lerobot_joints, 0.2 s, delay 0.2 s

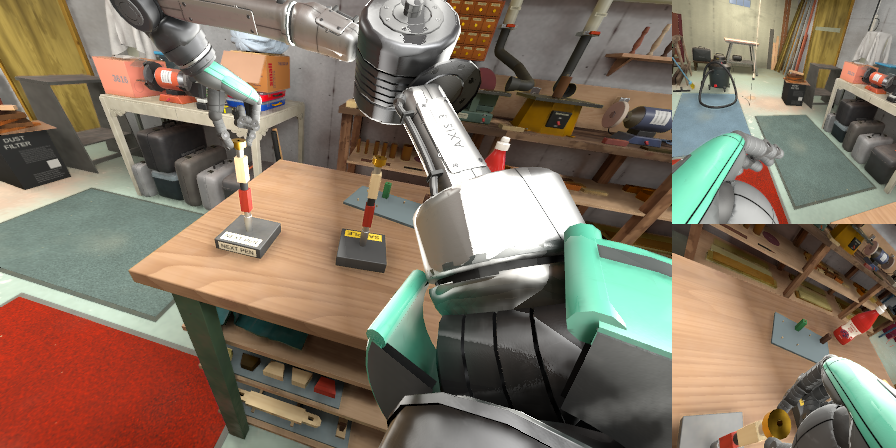R joints 137 34 -125 67 91 -113 116, 555 -353 1163, -1 1 -100, -16 -99 -1, 13, tips 14 26 124, 15 65 125, 6 44 67, -10 41 60, -22 41 54. L joints 86 47 -42 134 55 -91 109, 449 54 1235, 38 -65 -66, -91 -38 -15, 96, tips 15 12 123, 21 -106 124, 4 -106 125, -13 -107 122, -28 -104 102. Torso joints 249. Base. Head -52 30. Camera 109 -71 1320, 47 -68 -56, -78 -62 9
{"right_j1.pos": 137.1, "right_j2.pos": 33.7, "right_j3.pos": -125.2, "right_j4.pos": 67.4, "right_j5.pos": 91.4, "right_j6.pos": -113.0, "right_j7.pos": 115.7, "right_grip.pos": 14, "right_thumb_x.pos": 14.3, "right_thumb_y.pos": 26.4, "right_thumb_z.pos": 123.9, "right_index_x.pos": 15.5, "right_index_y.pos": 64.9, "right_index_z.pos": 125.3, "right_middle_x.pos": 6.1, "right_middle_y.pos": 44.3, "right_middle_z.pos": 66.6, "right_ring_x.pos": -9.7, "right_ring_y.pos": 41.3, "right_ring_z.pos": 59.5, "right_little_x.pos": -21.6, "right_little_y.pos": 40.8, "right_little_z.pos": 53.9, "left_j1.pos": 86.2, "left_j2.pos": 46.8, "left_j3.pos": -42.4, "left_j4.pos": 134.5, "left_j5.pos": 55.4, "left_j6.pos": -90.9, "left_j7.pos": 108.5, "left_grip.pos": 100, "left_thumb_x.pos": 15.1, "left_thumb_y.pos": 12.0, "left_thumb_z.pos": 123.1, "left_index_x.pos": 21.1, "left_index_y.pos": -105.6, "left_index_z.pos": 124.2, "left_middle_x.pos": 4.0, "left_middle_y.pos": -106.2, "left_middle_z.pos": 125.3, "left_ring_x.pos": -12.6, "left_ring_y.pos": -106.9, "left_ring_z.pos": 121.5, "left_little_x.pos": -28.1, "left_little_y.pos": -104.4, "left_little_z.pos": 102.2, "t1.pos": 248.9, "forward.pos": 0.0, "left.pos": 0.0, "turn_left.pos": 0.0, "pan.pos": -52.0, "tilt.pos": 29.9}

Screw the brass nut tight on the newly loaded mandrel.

{"right_j1.pos": 137.7, "right_j2.pos": 23.9, "right_j3.pos": -137.9, "right_j4.pos": 55.3, "right_j5.pos": 105.6, "right_j6.pos": -114.5, "right_j7.pos": 124.0, "right_grip.pos": 0, "right_thumb_x.pos": 15.8, "right_thumb_y.pos": 32.0, "right_thumb_z.pos": 123.2, "right_index_x.pos": 16.3, "right_index_y.pos": 59.1, "right_index_z.pos": 123.9, "right_middle_x.pos": 6.0, "right_middle_y.pos": 44.4, "right_middle_z.pos": 66.7, "right_ring_x.pos": -9.7, "right_ring_y.pos": 41.4, "right_ring_z.pos": 59.4, "right_little_x.pos": -21.4, "right_little_y.pos": 40.8, "right_little_z.pos": 53.8, "left_j1.pos": 86.2, "left_j2.pos": 46.9, "left_j3.pos": -42.4, "left_j4.pos": 134.5, "left_j5.pos": 55.4, "left_j6.pos": -90.8, "left_j7.pos": 108.5, "left_grip.pos": 100, "left_thumb_x.pos": 15.0, "left_thumb_y.pos": 12.0, "left_thumb_z.pos": 123.1, "left_index_x.pos": 21.1, "left_index_y.pos": -105.6, "left_index_z.pos": 124.2, "left_middle_x.pos": 4.0, "left_middle_y.pos": -106.2, "left_middle_z.pos": 125.3, "left_ring_x.pos": -12.6, "left_ring_y.pos": -106.9, "left_ring_z.pos": 121.5, "left_little_x.pos": -28.1, "left_little_y.pos": -104.4, "left_little_z.pos": 102.2, "t1.pos": 248.7, "forward.pos": 0.1, "left.pos": 0.0, "turn_left.pos": 0.0, "pan.pos": -51.9, "tilt.pos": 29.9}
